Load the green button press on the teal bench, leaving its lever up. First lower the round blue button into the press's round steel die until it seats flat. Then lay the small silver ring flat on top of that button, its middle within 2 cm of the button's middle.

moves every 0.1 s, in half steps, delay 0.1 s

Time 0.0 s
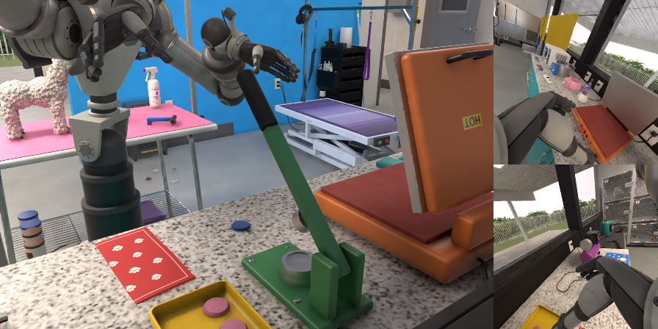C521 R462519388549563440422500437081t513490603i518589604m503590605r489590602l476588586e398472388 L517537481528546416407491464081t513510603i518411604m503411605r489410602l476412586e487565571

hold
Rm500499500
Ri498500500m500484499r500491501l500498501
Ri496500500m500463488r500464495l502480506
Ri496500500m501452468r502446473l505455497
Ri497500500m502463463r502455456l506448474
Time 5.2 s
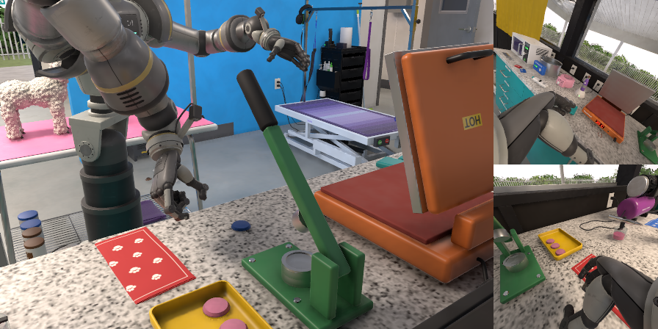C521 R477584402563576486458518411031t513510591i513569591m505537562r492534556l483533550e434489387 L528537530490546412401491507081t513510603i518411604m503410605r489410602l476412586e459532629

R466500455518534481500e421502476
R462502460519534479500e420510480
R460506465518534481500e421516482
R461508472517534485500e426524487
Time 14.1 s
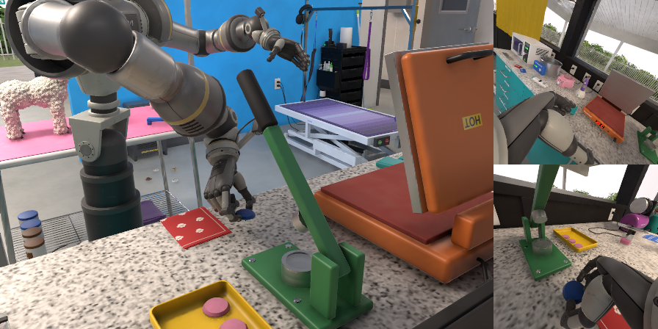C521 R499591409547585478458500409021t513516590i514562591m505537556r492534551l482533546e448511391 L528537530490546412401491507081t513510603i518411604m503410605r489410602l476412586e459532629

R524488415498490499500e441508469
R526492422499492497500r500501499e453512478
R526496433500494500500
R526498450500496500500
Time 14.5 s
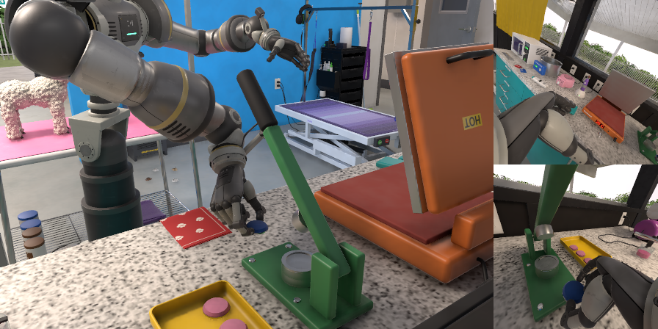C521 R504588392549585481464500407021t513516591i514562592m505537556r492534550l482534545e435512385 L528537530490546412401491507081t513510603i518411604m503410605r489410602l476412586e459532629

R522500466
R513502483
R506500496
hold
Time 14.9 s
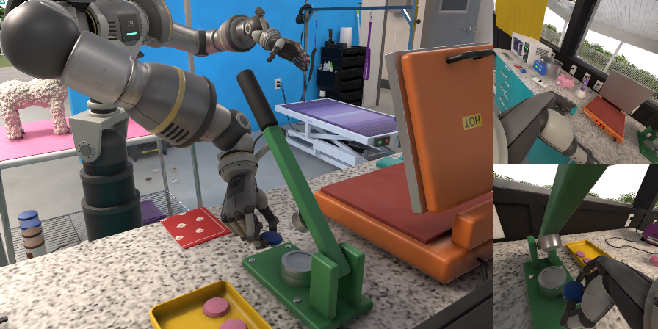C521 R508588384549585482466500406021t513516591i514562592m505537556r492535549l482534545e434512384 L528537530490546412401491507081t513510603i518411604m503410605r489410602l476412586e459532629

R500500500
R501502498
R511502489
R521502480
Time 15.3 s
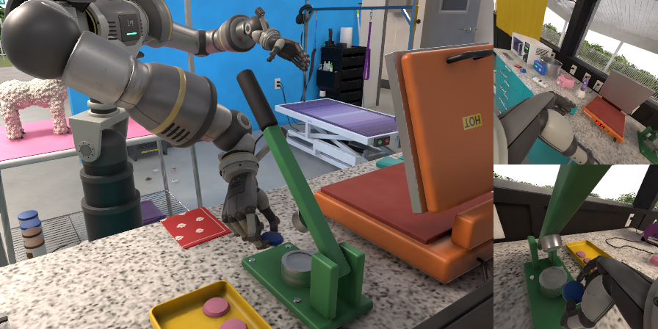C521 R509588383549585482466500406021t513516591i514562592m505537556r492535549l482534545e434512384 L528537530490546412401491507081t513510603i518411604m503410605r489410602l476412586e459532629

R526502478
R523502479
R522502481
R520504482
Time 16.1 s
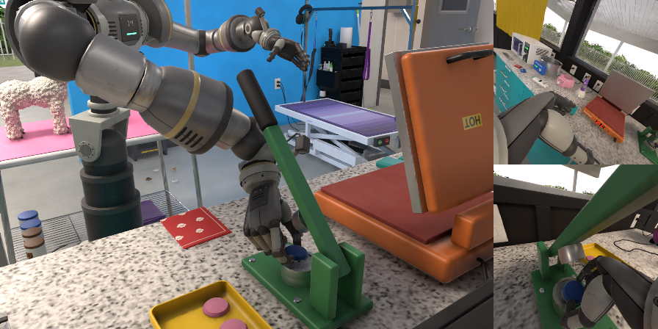C521 R517590375549585482466500406021t513516591i514562592m505537556r492535549l482534545e439514386 L528537530490546412401491507081t513510603i518411604m503410605r489410602l476412586e459532629

R506508496
R503508499
hold
Rt500502500r500501500
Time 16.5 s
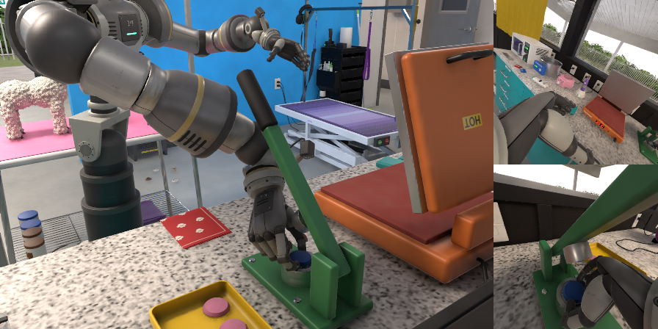C521 R519591374549585482466500406021t513516590i514562592m505537556r492535549l482534545e440514387 L528537530490546412401491507081t513510603i518411604m503410605r489410602l476412586e459532629

hold
hold
R501502498t500501500i500498500
Rt500500499i500501500r500499500
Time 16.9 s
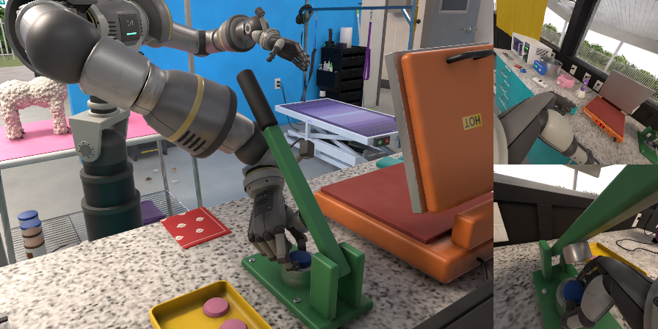C521 R519591374549585482466500406021t514516591i514561592m505537556r492535549l482534545e440514387 L528537530490546412401491507081t513510603i518411604m503410605r489410602l476412586e459532629

Rt500499500
Ri500501500
Rt500499500i500501500
Rt500498500i500502500
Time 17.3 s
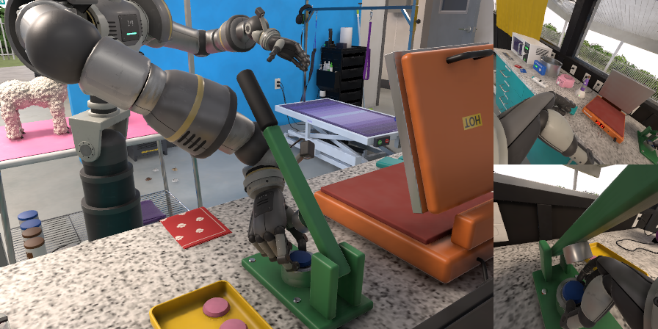C521 R519591374549585482466500406022t514515590i514563591m505537556r492534549l482534545e440514387 L528537530490546412401491507081t513510603i518411604m503410605r489410602l476412586e459532629

Rt498495500i499506500
Rt498494500i499507500m500500503r500500502l500500501
Rt497494500m500500505
Rt498495500i499504500
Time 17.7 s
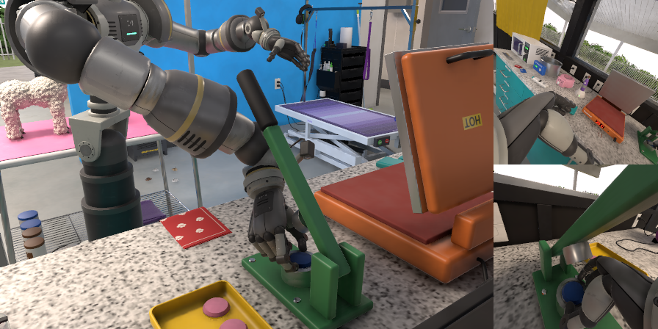C521 R519591374549585482466500406028t514512591i513567591m505537556r492534550l482534545e440514387 L528537530490546412401491507081t513510603i518411604m503410605r489410602l476412586e459532629

R497498503i499500500m500500504r500500502l500500501
R492488505i500498500l500500501
R479480511r500500502l500500501
R464478521t500502499r500500502l500500501
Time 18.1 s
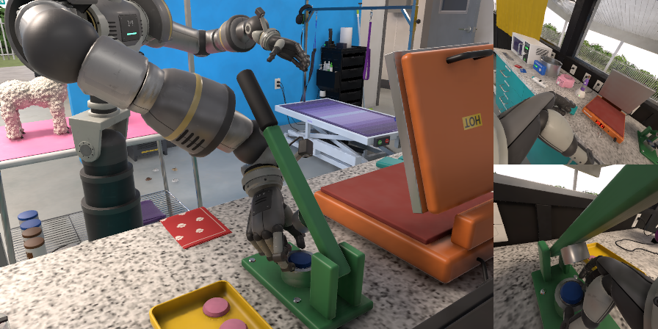C521 R518590374549585482466500406033t512508591i513570591m505537562r492534552l482534546e439514386 L528537530490546412401491507081t513510603i518411604m503410605r489410602l476412586e459532629

R457480539t501503499l500500501
R462480560r500500502l500500501
R481484583500502500500t501501500l501499503e517490506
R505490598e551492524
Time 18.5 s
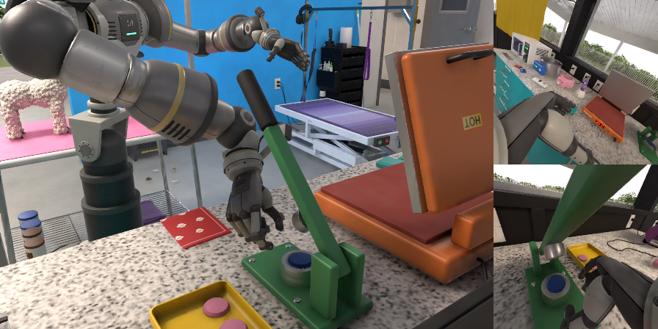C521 R510585383549585482466500406029t512510591i513568591m505537562r492534554l482534548e434512384 L528536530490546412401491507081t513510603i518411604m503410605r489410602l476412586e459532629

R524494606500504500500e572500536
R533496605e581506546
R538500602501504503500
R543500600501506503500
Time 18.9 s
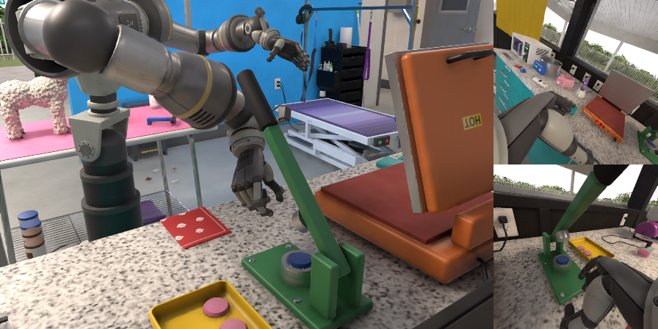C521 R513584405549585481464500407029t513510591i513568591m505537562r492534555l482533550e447512391 L528537530490546412401491507081t513510603i518411604m503410605r489410602l476412586e459532629

R543502600
R544502598500504500500
R544506598500506500500
R544508598500506500500
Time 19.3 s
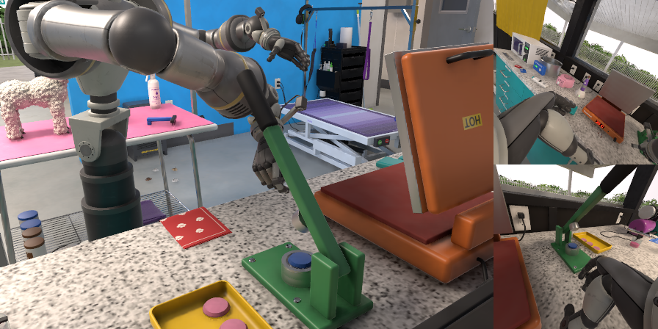C521 R522584426548586479461500408029t513510591i513568591m505537562r492534555l482533550e464515405 L528537530490546412401491507081t513510603i518411604m503410605r489410602l476412586e459532629

R544512598500504500500
R543514596500504500500e551516590
R537516587e544502592
R532516572502502501500e535502582
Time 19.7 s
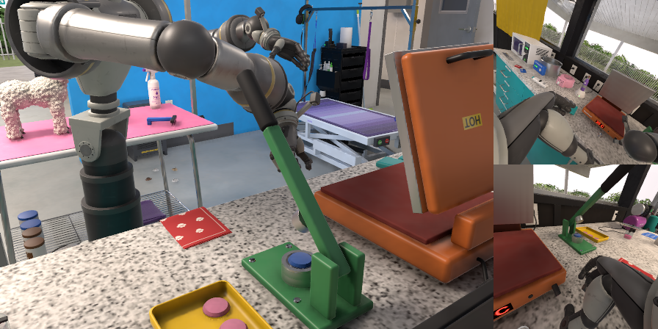C521 R531586447546586477457499410029t513510591i513568591m505537562r492534555l482533550e476519424 L528537530490546412401491507081t513510603i518411604m503410605r489410602l476412586e459532629

R525516557
R520518544500502500500
R515510529
R506504513
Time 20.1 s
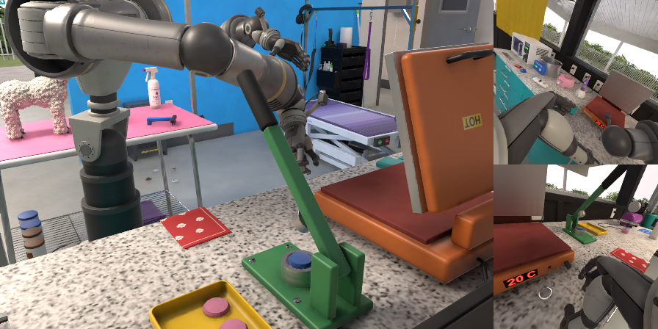C521 R537590461546586477455500411029t513510591i513568591m505537562r492534555l482533550e482521439 L528537530490546412401491507081t513510603i518411604m503410605r489410602l476412586e459532629

hold
hold
hold
R515508489500508500500t500503500i500499500
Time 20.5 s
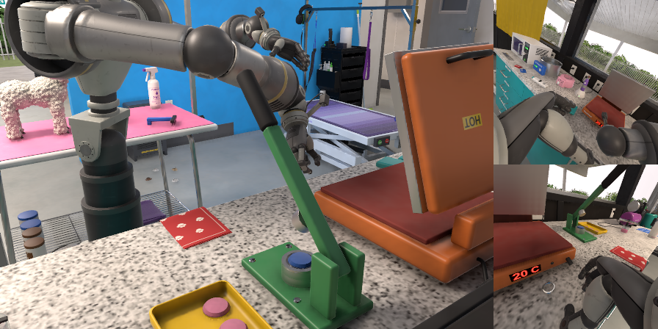C521 R538590462546586477455500411029t513510591i513568591m505537562r492534555l482533550e482522441 L528537530490546412401491507081t513510603i518411604m503410605r489410602l476412586e459532629

R531518475500516500500t500504500i500497500l500500499
R537526471500520500500t500502500i500499500l500499500
R535528475500520500500t500501500i500499500l500499500
R529526479500516500500t501504499i501496499m500500499r500500499l500500499
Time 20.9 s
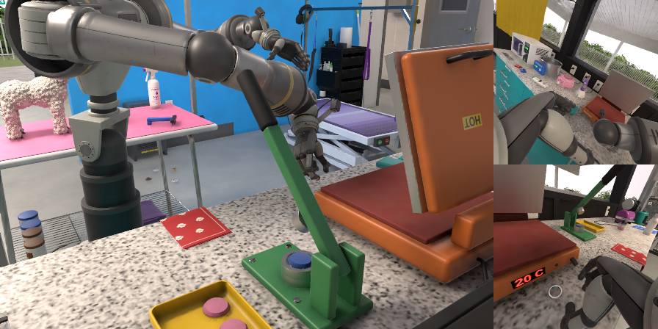C521 R543594458543586472447500415026t513513591i513566591m505537562r492534555l482533550e483526445 L528537530490546412401491507081t513510603i518411604m503410605r489410602l476412586e459532629

R522526483500510500500t501500500i500499500m500500501r500499500l500501500
R517524485t501503499i501496499m500500499r500500499l500501499
R512522490t500498500i500501500m500500501r500500501l500500501
R508518495e496522509
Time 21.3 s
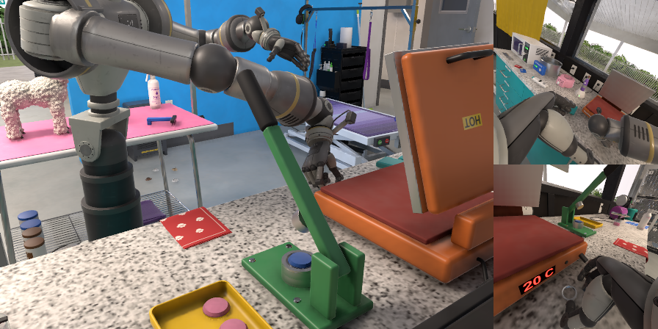C521 R548599454540586469440499420023t514515590i514564591m505537562r492534555l482533550e483531452 L528537530490546412401491507081t513510603i518411604m503410605r489410602l476412586e459532629

R505514498e496522505
R501508496e497512503
hold
Ri500501501
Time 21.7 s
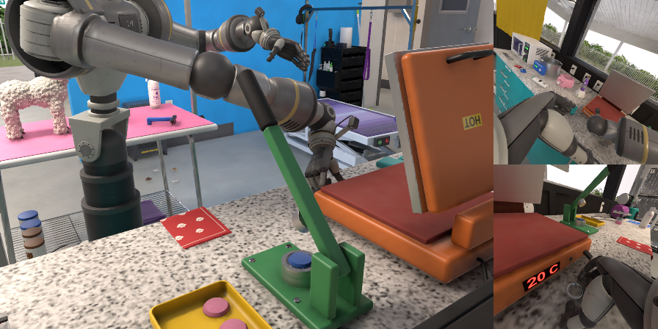C521 R549602453541586469440500420024t514514590i514565591m505537563r492534556l482533550e482535454 L528536530490546412401491507081t513510603i518411604m503410605r489410602l476412586e459532629

R501506498
Rt500499501
Rt500500501i500499501
R501504498t500504501i500495501
R501502498t500504500
Rt500504500i500495500
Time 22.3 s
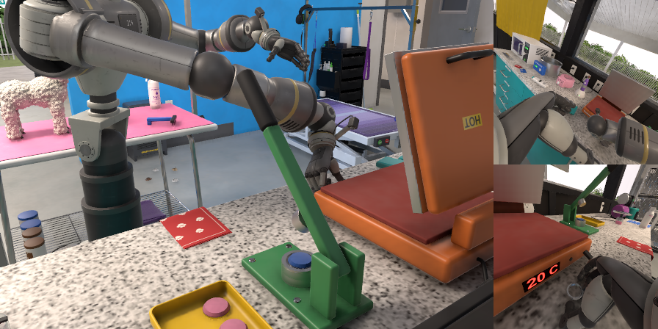C521 R549602453541586469440500420024t514514590i514564591m505537563r492534556l482533550e482535454 L528537530490546412401491507081t513510603i518411604m503410605r489410602l476412586e459532629

Ri500495500
Rt499502500i500495500
Ri501495500
Rt500504500i501495500
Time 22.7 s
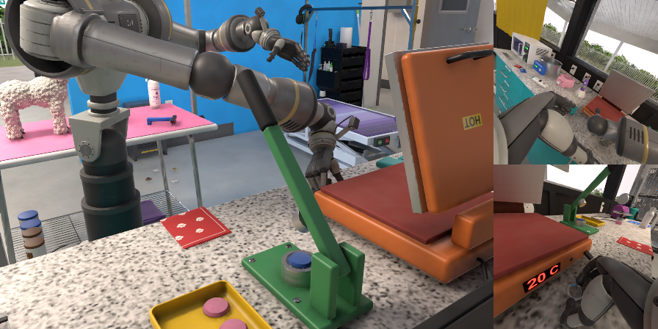C521 R550602453541586469440500420017t515518590i514557591m505537563r492534556l482533550e482535454 L528537530490546412401491507081t513510603i518411604m503410605r489410602l476412586e459532629

Rt500504500i501495500
Rt499501500i500499500
R500500500t499503499i500497498m500500499r500500499l500500499
R498494499t499504499i500496498m500500497r500500497l501500498
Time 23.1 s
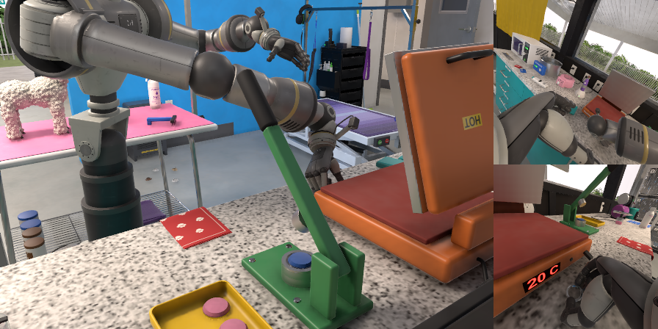C521 R549602453541586469440500420014t515519591i515555592m505537563r492534556l482533550e482535454 L528537530490546412401491507081t513510603i518411604m503410605r489410602l476412586e459532629

R497484501t500505499i501495498
R492472499t500505498i501494498m500500497l501500498
R485464501t500503499i501495499m500500497r500500498l500500498e500482461
R469464497r500500498l500500498
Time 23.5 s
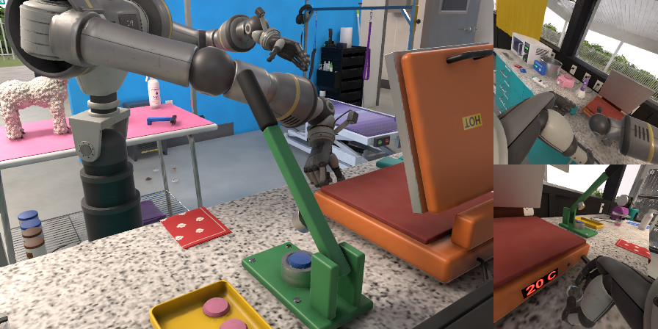C521 R548597453541586469440500420012t514521591i515555592m505537559r492534553l483533548e482532451 L528537530490546412401491507081t513510603i518411604m503410605r489410602l476412586e459532629

R457468490500498500500m500500497r500500498
R448474469500494500500r500500498l500501498
R445482447500492500500
R444488427500490500500t500503498i501494497m500500499r499501498e460486399
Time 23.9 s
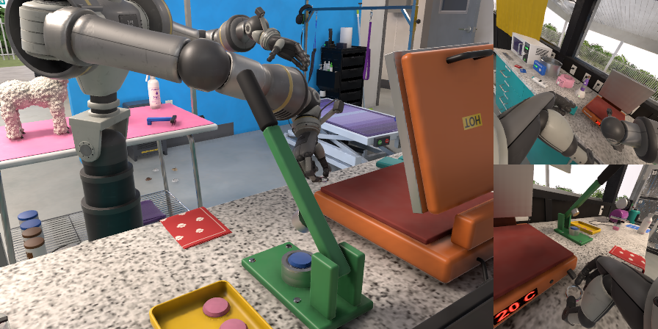C521 R539591449542586470442500418012t514521591i515555592m505537556r492534551l482533546e480527436 L528536530490546412401491507081t513510603i518411604m503410605r489410602l476412586e459532629

R447488415500488500500t500504498m500500498l500501499
R446490411500486500500l500501499
R447492409500486500500t500503498i501495498r500501499
R450494408500486500500i500495498
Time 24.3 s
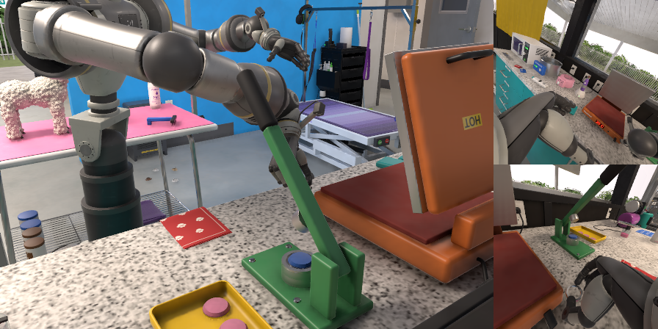C521 R527589430545585474450500413012t514521591i515555592m505537554r491535549l482535544e470523414 L528537530490546412401491507081t513510603i518411604m503410605r489410602l476412586e459532629

R451492404498486499500m500500501
R451492404498486499500
R453494405500486500500r500500501
R457494406500488500500
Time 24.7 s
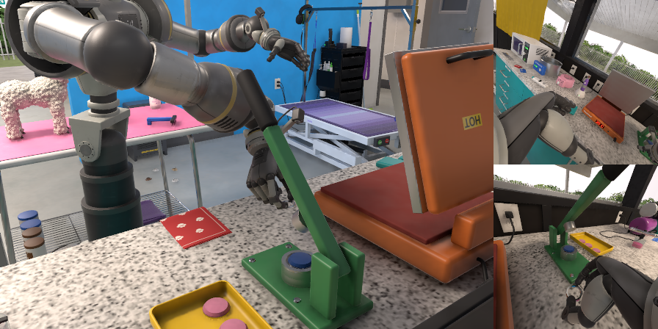C521 R517587410548585479460500408012t515521591i514555592m505537555r492535549l482535544e454518396 L528537530490546412401491507081t513510603i518411604m503410605r489410602l476412586e459532629

R462494410500492500500
R469496419500494500500
R480498430
R489500444
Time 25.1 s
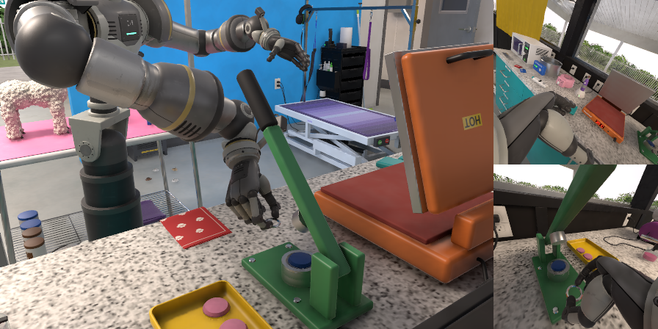C521 R509586391550585482466500406012t515521591i514555592m505537555r492535549l482535544e437516386 L528537530490546412401491507081t513510603i518411604m503410605r489410602l476412586e459532629

R499500457
R502500477
R501500492
hold
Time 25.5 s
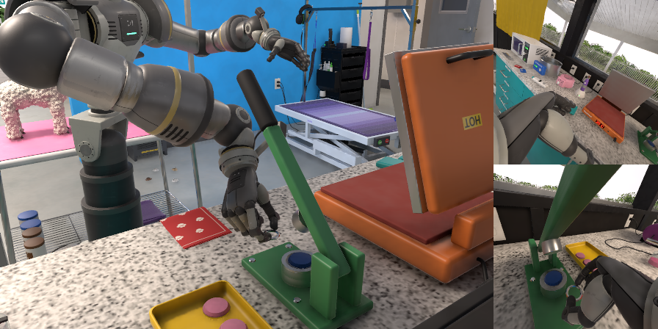C521 R509586384549585482466500406012t515521591i514555592m505537555r492535549l482535544e432515383 L528537530490546412401491507081t513510603i518411604m503410605r489410602l476412586e459532629

hold
R512502490
R523504479
R525504473
R525504475
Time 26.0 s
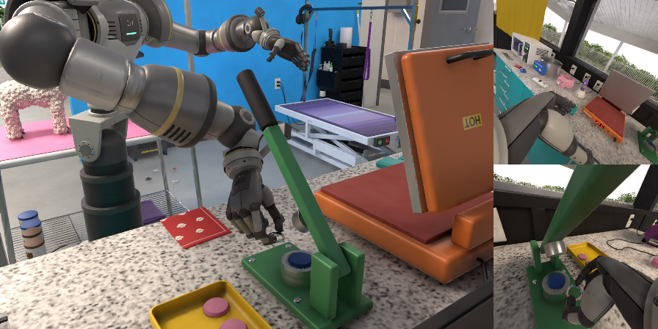C521 R511586382549585482466500406012t515521591i514555592m505537555r492535549l482535544e433515384 L528537530490546412401491507081t513510603i518411604m503410605r489410602l476412586e459532629

R523504479e517496506
R521504480
R518504481
R515504484
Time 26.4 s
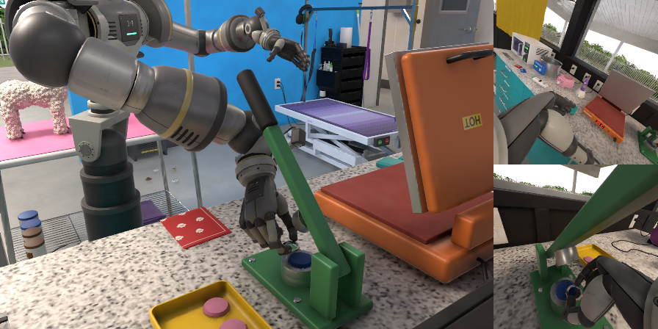C521 R516587377549585482466500406012t515521591i514555592m505537555r492535549l482535544e436515385 L528537530490546412401491507081t513510603i518411604m503410605r489410602l476412586e459532629

R511506489
R507508492
R505508493
R503508497
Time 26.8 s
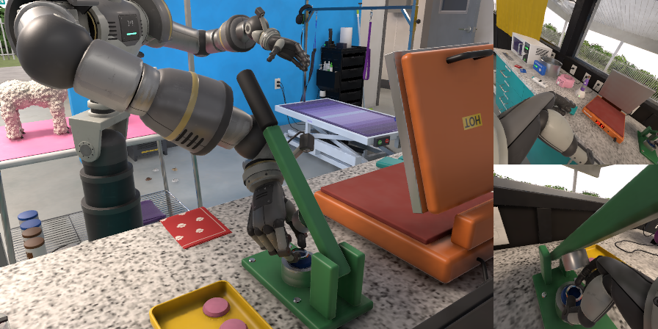C521 R519588374549585482466500406012t515521591i514555592m505537555r492535549l482535544e438516386 L528537530490546412401491507081t513510603i518411604m503410605r489410602l476412586e459532629

hold
Rt499503498
Rt499502498i501495498
Rt499503498i501494498r500500499
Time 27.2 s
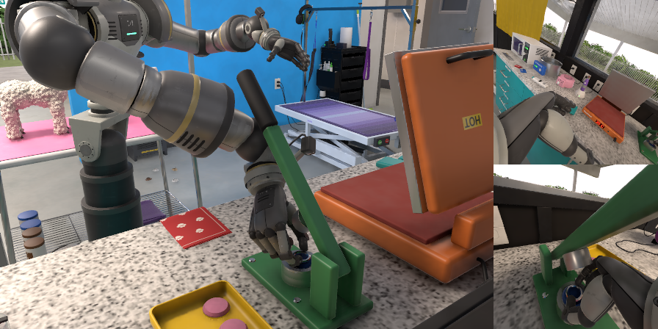C521 R519589374550585482466500406012t515521591i514555592m505537555r492535549l482535544e438516386 L528537530490546412401491507081t513510603i518411604m503410605r489410602l476412586e459532629

Ri501495498
R500504500t500501500i500498500r500500499
Rt500499500i500501500r500500501
Rr500500501
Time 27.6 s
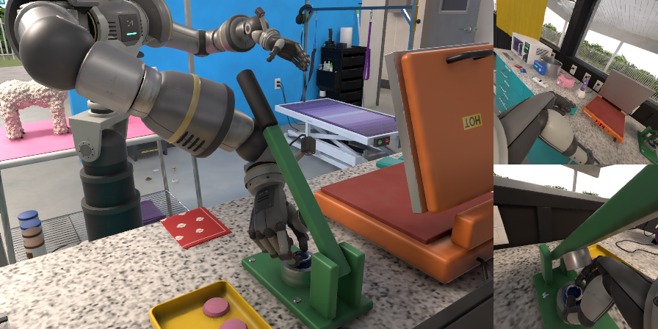C521 R519589374550585482466500406012t515521591i515555592m505537555r492535549l482535544e438516386 L528537530490546412401491507081t513510603i518411604m503410605r489410602l476412586e459532629

Rt500498500i500502500
hold
R500498500t499496500i499504500
R497490501t498492501i498509500m500500502r500500502l500500501
R490482505t497491499i498511499m500500505r500499504l500499503
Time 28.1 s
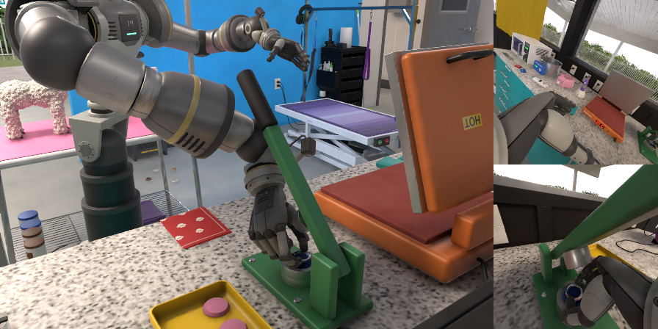C521 R519590374549585482466500406016t515519591i514557592m505537555r492535550l482535544e438517386 L528537530490546412401491507081t513510603i518411604m503410605r489410602l476412586e459532629

R477480510t499491501i499511500m500500505
R464482521t499490505i499510504m500500505r500499503l500500503
R462482539t500489510i500510508l500500501
R463482558t500492509i500508509r500500502l500500501
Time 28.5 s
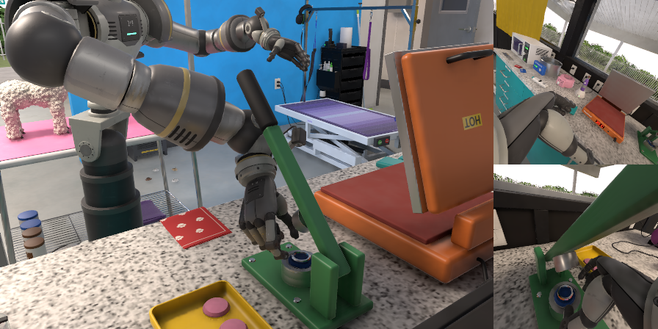C521 R514586376550585482466500406033t513508593i513570593m505537560r492534553l482534547e434515384 L528537530490546412401491507081t513510603i518411604m503410605r489410602l476412586e459532629

R462484576499500502500t500497504i500505506l500500501
R457486584500500504500t500499501r500500501
R446492580503500508500e502492501
R434498571506500513500l501499502
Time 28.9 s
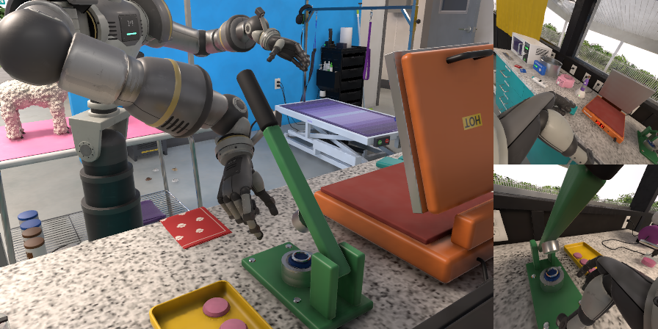C521 R505582391548586482466500406044t513501601i512579602m505537562r492534555l482534548e432514383 L528537530490546412401491507081t513510603i518411604m503410605r489410602l476412586e459532629

R424504563507500516500
R421510555506500517500
R424514552506500517500
R431516551505500515500
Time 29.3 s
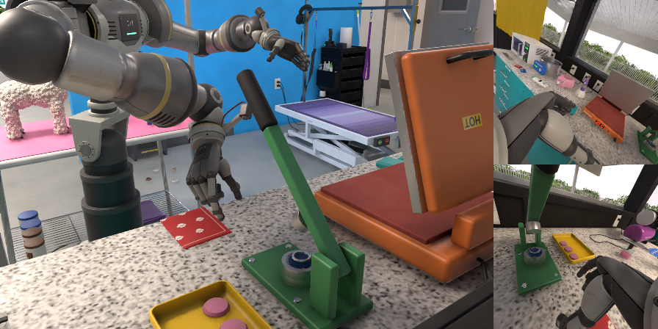C521 R489583405539591486466500406045t513500601i512579602m505537562r492534555l482533550e430514383 L528537530490546412401491507081t513510603i518411604m503410605r489410602l476412586e459532629

R443518547504500512500
R458518542503500510500
R472518534503502508500
R481514527e521504508
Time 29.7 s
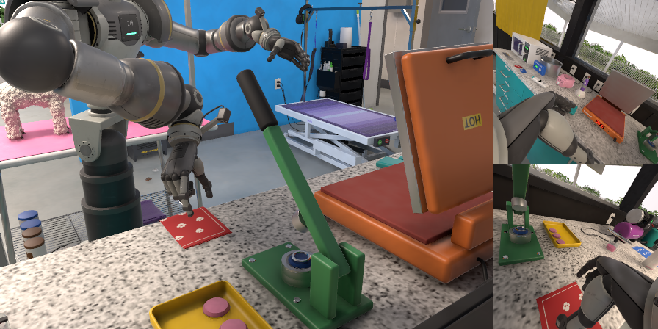C521 R476586415531594488466499406045t513500601i512579602m505537562r492534555l482533550e432517383 L528537530490546412401491507081t513510603i518411604m503410605r489410602l476412586e459532629

R490508515501500503500
hold
hold
hold
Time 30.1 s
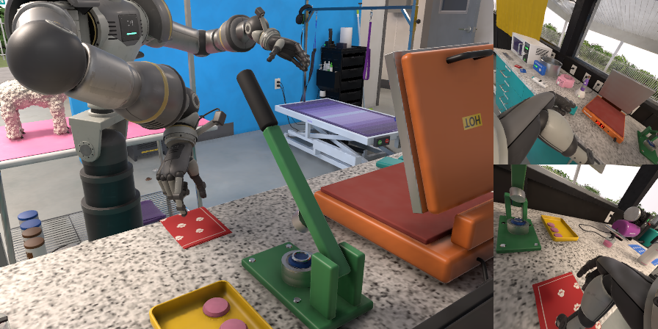C521 R474588419529595489466500406045t513500601i512579602m505537562r492534555l482533550e434518384 L528537530490546412401491507081t513510603i518411604m503410605r489410602l476412586e459532629

R501516498
R501532498
R500536500
R500532500
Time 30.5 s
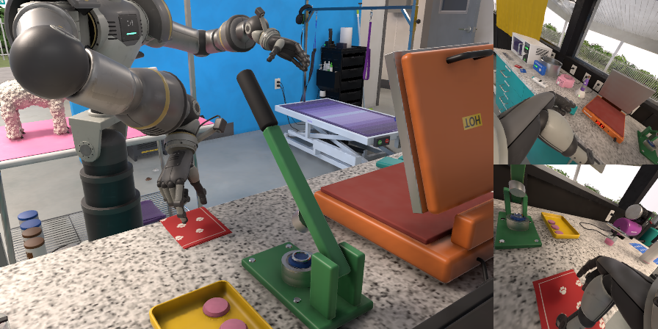C521 R474593419529595489466500406045t513500601i512579602m505537562r492534555l482533550e435519385 L528537530490546412401491507081t513510603i518411604m503410605r489410602l476412586e459532629

R500526500497500501500
R498522499
R501516498
R501512498
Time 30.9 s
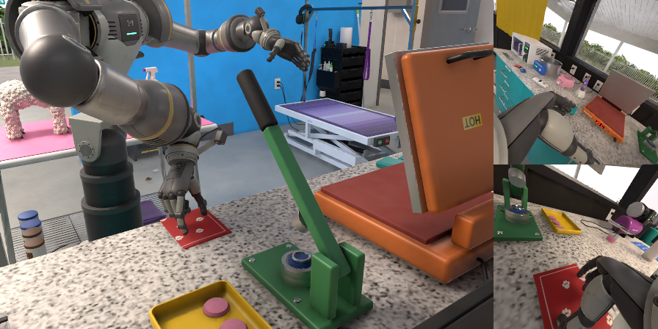C521 R474598419528595488466498406045t513500601i512579602m505537562r492534555l482533550e437522386 L528537530490546412401491507081t513510603i518411604m503410605r489410602l476412586e459532629

hold
hold
hold
hold
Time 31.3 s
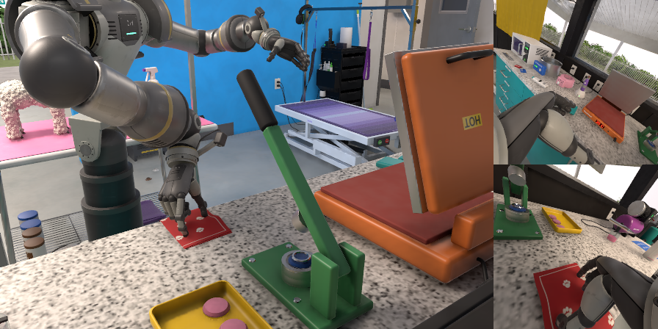C521 R474599419528595488466499406045t513500601i512579602m505537562r492534555l482533550e437523386 L528537530490546412401491507081t513510603i518411604m503410605r489410602l476412586e459532629

hold
hold
hold
hold
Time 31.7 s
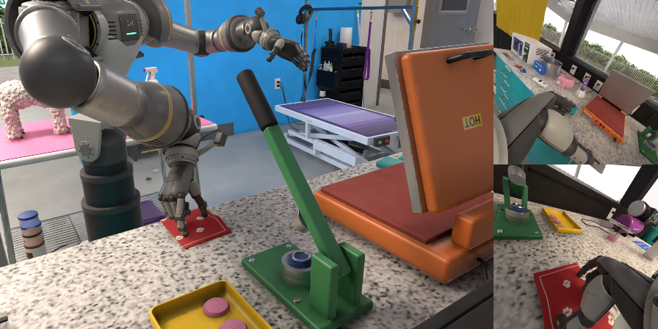C521 R474599419528595489466499406045t513500601i512579602m505537562r492534555l482533550e437523386 L528537530490546412401491507081t513510603i518411604m503410605r489410602l476412586e459532629

hold
Rt498501501
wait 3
Rt498500499
R501506496
R504504489
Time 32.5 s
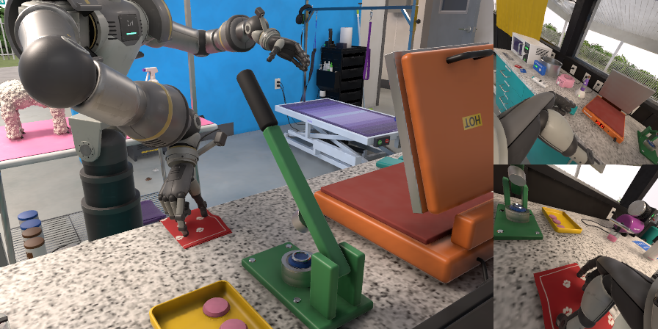C521 R474599419529595489466499406045t513500601i512579602m505537562r492534555l482533550e437522386 L528537530490546412401491507081t513510603i518411604m503410605r489410602l476412586e459532629

R508504479t499500500
R510504469
R508504462t499501500
R504504456t498502500
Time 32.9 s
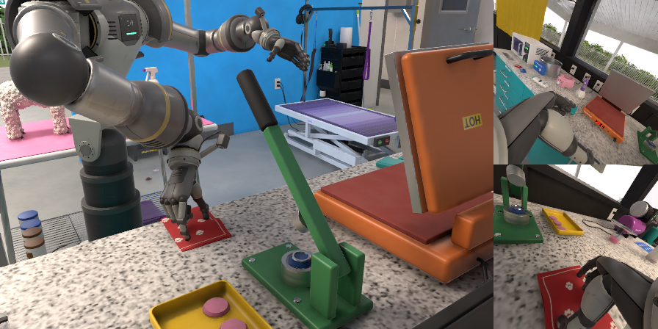C521 R475599414528595489466499406046t512499601i512579602m505537562r492534555l482533550e434522385 L528537530490546412401491507081t513510603i518411604m503410605r489410602l476412586e459532629

R499504452t498503500
R492504454
R488504454t498504500
R483504455
